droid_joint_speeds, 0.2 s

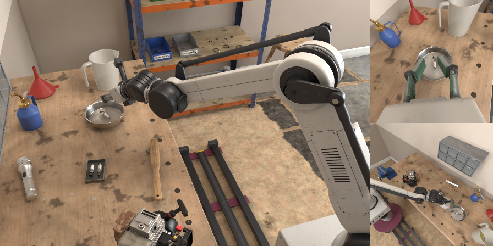R joints 53 35 120 -13 35 -165, 560 -746 144, 40 -73 -56, -88 -48 0, 31. Torso joints 230. Camera 583 284 863, -22 -73 -65, -96 29 0

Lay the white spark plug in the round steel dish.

[0.00, -0.06, -0.04, -0.01, 0.00, 0.01, 0.75, 0.000]
